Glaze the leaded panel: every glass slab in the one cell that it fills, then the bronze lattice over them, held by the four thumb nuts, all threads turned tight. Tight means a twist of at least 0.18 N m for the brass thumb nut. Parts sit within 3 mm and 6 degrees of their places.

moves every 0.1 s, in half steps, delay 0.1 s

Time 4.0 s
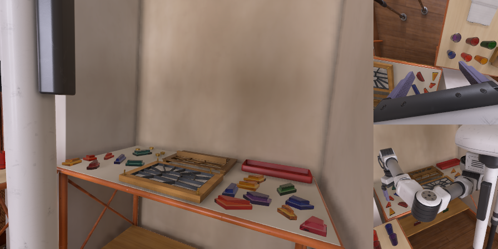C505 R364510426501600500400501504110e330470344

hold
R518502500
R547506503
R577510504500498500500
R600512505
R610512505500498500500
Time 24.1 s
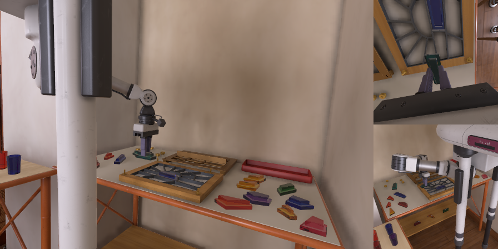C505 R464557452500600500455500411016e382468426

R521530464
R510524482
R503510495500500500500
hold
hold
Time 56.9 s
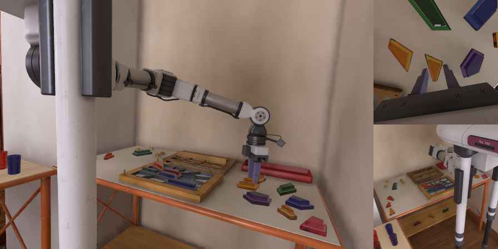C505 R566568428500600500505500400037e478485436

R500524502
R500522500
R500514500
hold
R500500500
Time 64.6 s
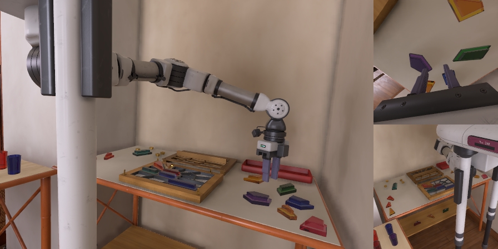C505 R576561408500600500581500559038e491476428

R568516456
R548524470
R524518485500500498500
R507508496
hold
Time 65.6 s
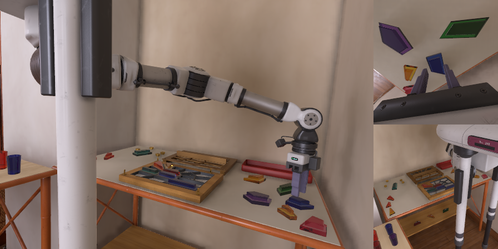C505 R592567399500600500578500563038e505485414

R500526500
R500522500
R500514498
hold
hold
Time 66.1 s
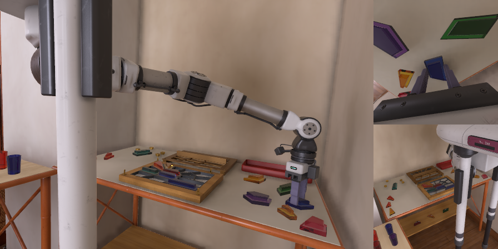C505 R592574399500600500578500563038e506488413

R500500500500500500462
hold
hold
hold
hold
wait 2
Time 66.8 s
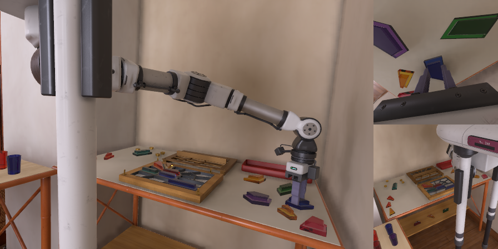C505 R592574399500600500578500563028e506488413

hold
R500472500
R498444501
R482426506
R460426511500498500500
R433446521500496500500
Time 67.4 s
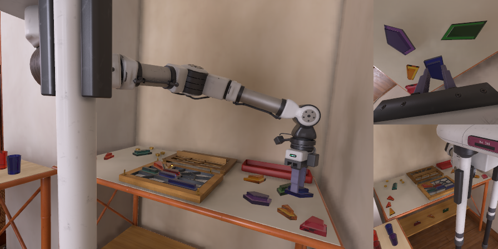C505 R589562399500600500578500563028e504482416

R410472526498494500500
R396492531498492501500
R394498533500490502500
R394502531500490502500
R392502530500492502500
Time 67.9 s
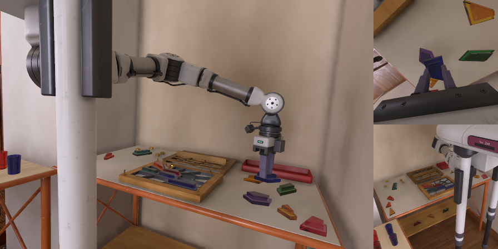C505 R565557407501600500573499568028e484471431

R392502530500492502500e406482542
R394500533500490500500e401480536
R394502533500490500500
R394502531500492502500
R394500531500492502500
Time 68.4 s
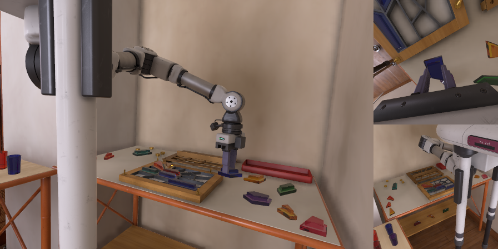C505 R537557415501600500567499574028e459465441

R394500531500490502500
R394500531500490500500
R394500531498492500500
R394500531500492500500e391488491
R394500531500490502500e383512489
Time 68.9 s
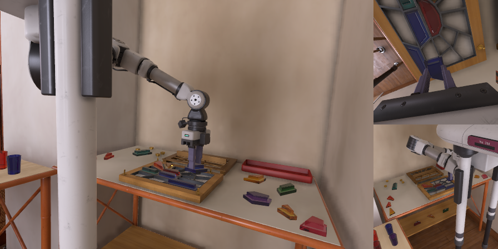C505 R509557423501600500561500579028e432458442

R396500531500490502500e381514482
R396500531500490500500
R394500531500492500500e395492459
R394500531500492502500e387516455
R399504530500494502500e392524452
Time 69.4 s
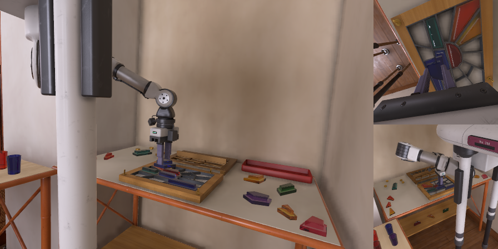C505 R481557430501600500554500584028e401459435

R407510528500496500500
R429522521
R456532512
R480524508
hold
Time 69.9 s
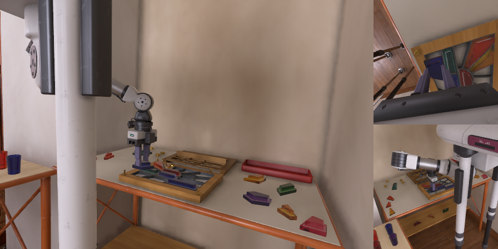C505 R463562436501600499552500585028e381463424

hold
hold
R500512500
R500524502500498500500
R500526500
R500524500
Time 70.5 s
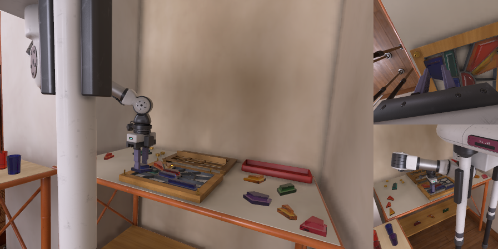C505 R462565436501600500552500586028e381465425

R500522500
R500520500
R500512500
R500504500
hold
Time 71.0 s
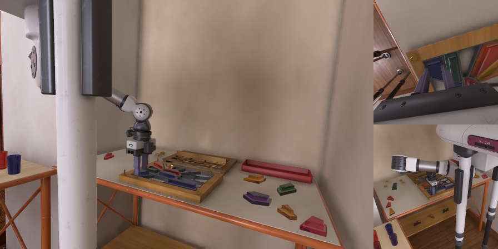C505 R462570436501600500551500586028e382469427

hold
R500502500500500500510
R500502500500500500508
hold
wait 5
R497474503
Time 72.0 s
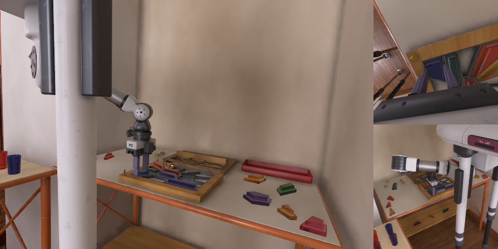C505 R462570436501600500551500586036e382469427

R489450514500502500500
R468450540500508500500
R449468568500516500497
R437486586500526500500
R432496591500532500500
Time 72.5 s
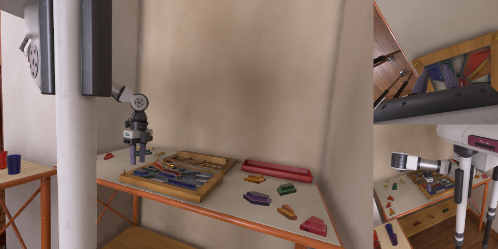C505 R456561444501600500556500583036e377463421

R431500593500536500500
R431500593500538500500
R431500593502536500500
R431500593502536500500
R431500593501536502500
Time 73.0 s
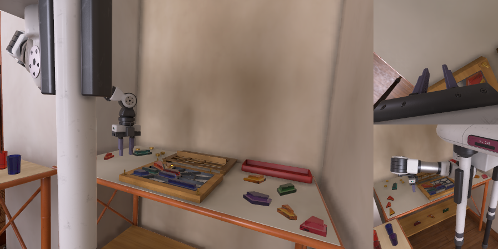C505 R438561468501600499579500561033e372466417

R432500591501538502500
R432500591502538500500
R432500591500536500500
R434502591500532500500
R439506586502526500500
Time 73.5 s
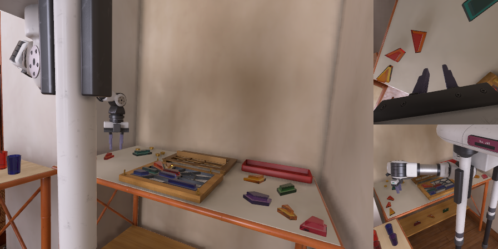C505 R419561492500600499595500532033e373473420

R451516569502516500500
R466524548502508500500
R484520525
hold
hold
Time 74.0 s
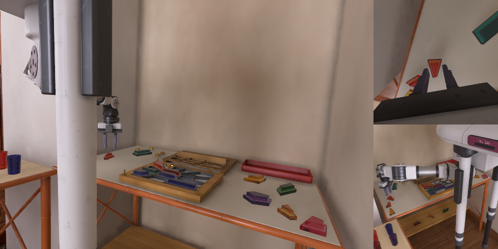C505 R408565508501600499598500519033e378481426

hold
R500514498
R500526498
R500532498500502500500
R500528500
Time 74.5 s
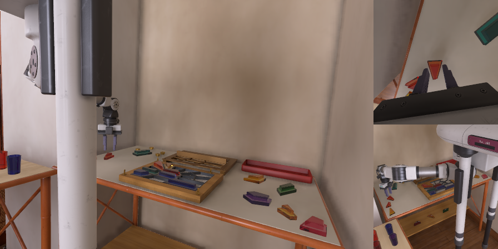C505 R408568508500600500598500519033e378482426

R500524500
R500522500
R500514500
hold
R500502500500500500467
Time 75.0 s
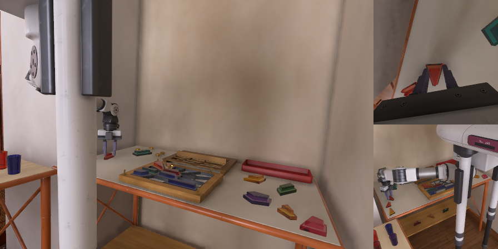C505 R408574507500600500598500518033e379485426

hold
hold
hold
hold
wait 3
R500476500
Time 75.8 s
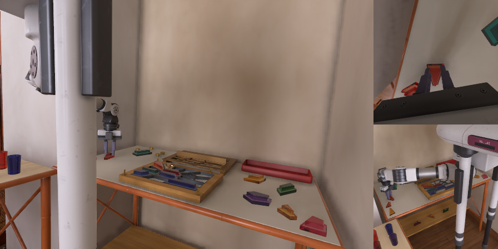C505 R408574507500600500598500518023e379485426

R502446499
R516424491
R538424480500504500500
R564446466500510500500
R584474456498514500500
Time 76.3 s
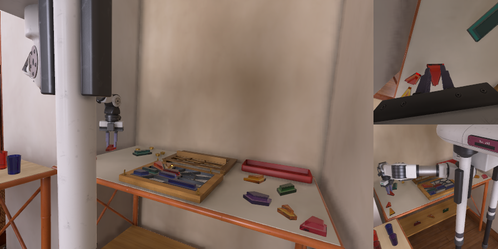C505 R412560506500600500598500518023e377477425

R594492448498514500500
R598498449500514500500e512494509
R599500447500516500500e516496512
R599500447498516500500
R599500447498516500500
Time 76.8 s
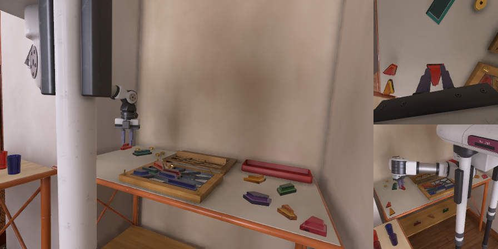C505 R436557493500600500600500504023e380472426

R596500449500516498500
R596500449500516498500
R599500447500516500500
R599500447498516500500
R599498447498516500500
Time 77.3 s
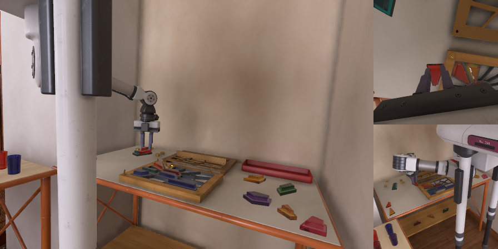C505 R462557479500600500599500490023e389471432

R596498449500516500500
R596500449500516500500
R594504450500512498500
R587510453500508498500
R566522464500504500500
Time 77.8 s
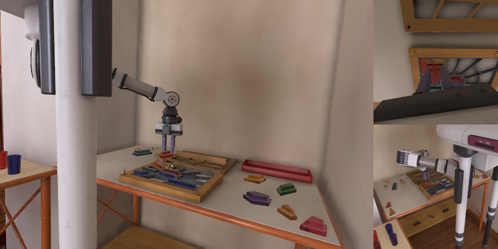C505 R487557466500600500597499476023e404471439

R542532477
R519524490
hold
hold
R500498500
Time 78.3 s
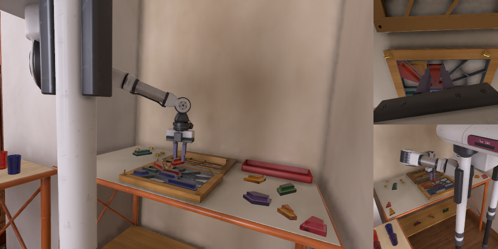C505 R497562460500600500597500475023e413474443

hold
R500506500
R500518500
R500526500
R500526500
R500524502
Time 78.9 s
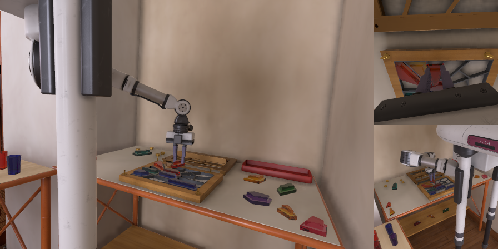C505 R497565460500600499597499475023e413475443

R500522502
R500518500
hold
hold
hold
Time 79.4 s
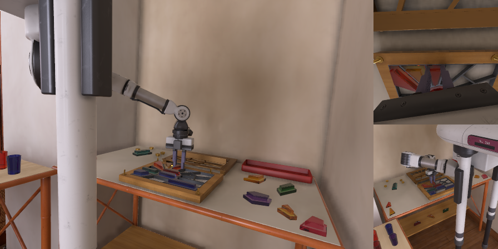C505 R497570460500600500597500475023e414478444

R500500500500500500510
R500500500500500500507
hold
hold
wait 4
R503474497
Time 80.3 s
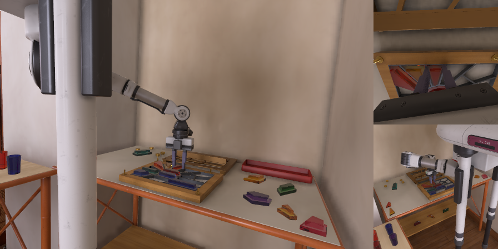C505 R497570460500600500597499475030e414478444

R511450490
R534450469
R558466446500498500500
R572484429500496500500
R577494426500494500500
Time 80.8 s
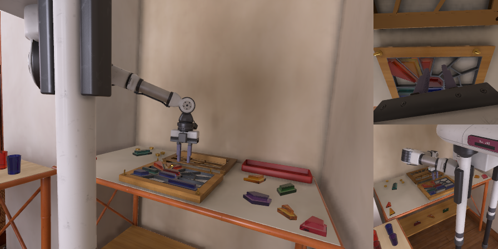C505 R504562454500600500597499475030e418473444

R580500422500492500500
R580500422500492500500
R579500424500492500500
R579500424500492498500
R579500424499492498500
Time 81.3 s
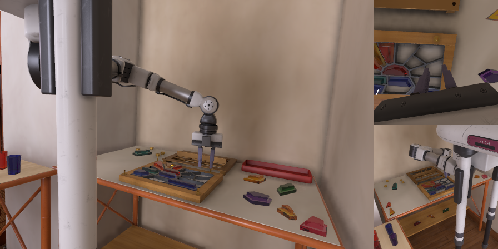C505 R525561434500600500598500482030e439473446

R579500424498492500500
R579500424500492500500
R580498422500494500500
R580498422500494500500
R579500424500492500500
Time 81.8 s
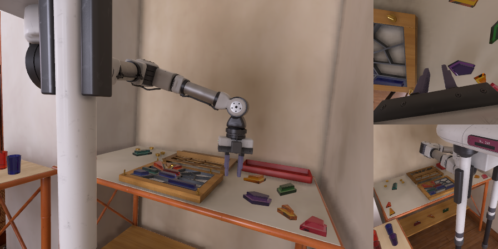C505 R546561414500600500599500489030e463476442

R577500424500492498500
R577500424500492498500
R577502426500494500500
R572506430500496500500
R558516446
